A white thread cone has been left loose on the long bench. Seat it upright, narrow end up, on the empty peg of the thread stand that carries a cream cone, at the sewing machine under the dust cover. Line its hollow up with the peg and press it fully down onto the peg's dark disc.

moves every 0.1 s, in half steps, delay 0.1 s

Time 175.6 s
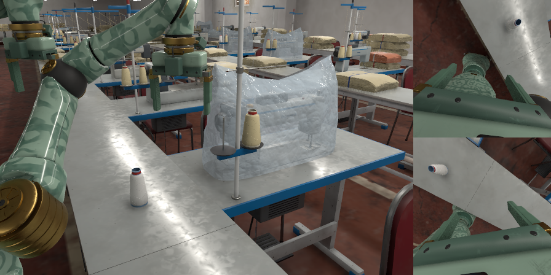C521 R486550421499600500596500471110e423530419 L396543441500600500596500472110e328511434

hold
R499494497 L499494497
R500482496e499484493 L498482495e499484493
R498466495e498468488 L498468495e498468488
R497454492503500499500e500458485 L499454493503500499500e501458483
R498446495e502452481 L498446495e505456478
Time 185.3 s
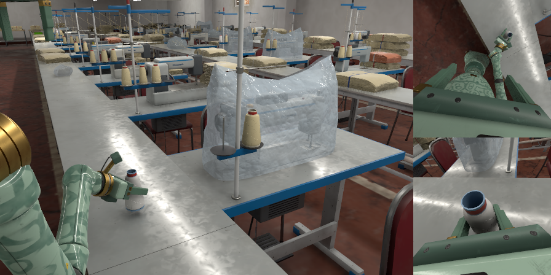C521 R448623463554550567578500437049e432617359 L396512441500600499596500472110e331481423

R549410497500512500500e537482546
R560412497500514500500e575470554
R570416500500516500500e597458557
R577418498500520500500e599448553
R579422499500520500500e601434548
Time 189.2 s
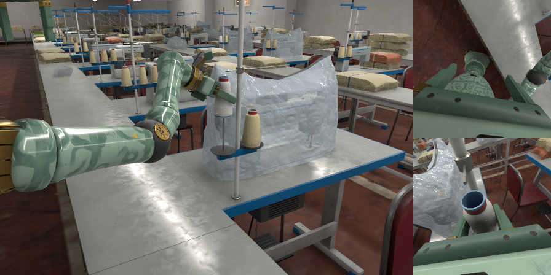C521 R519561491578550537543500410049e469562403 L396512441499600499596500472110e331481423

R498566499
R499580497
R499586497
R498576499e496532489
R498560499
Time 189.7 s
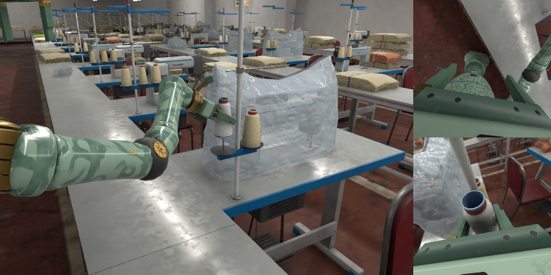C521 R519582490578550537543500410049e468572400 L397512441500600499596500472110e331481423

R501540498
R499526497
R499518497
R498514499
R498508499
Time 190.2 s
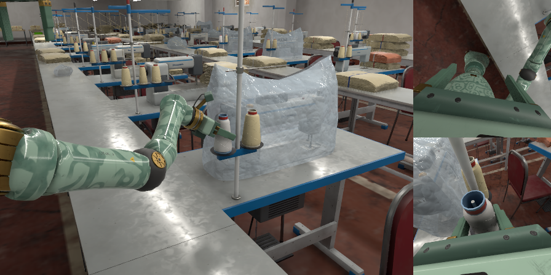C521 R519590490578550537543500410049e467575399 L396512441500600499596500472110e331481423

hold
hold
R498502499499500502539
R498496499
R492488494
R480482487
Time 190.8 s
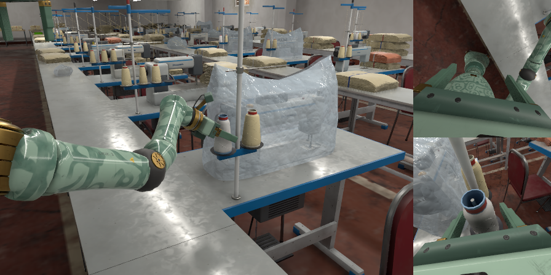C521 R519591491578550537543500410088e467575399 L397512441499600499596500472110e331481423

R459472478
R440460472500500500522
R425452466
R424450463
R435458468e514486497
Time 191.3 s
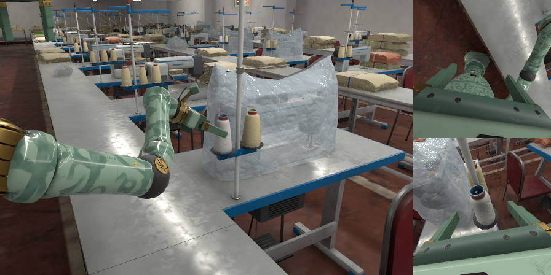C521 R506582484578550538543500410110e469578396 L397512441499600499596500472110e331481423

R451468477
R473482486
hold
hold
hold
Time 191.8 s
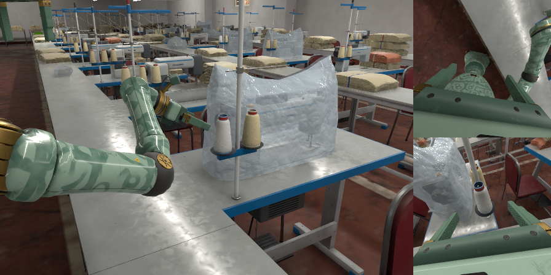C521 R495575479578550538543500410110e472575395 L396512441499600499596500472110e331481423

hold
hold
hold
hold
hold
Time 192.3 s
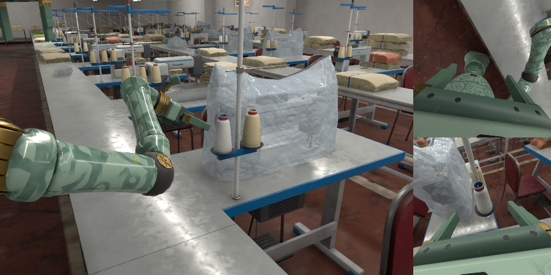C521 R495575479578550537543500410110e472575395 L396512441499600499596500472110e331481423

hold
hold
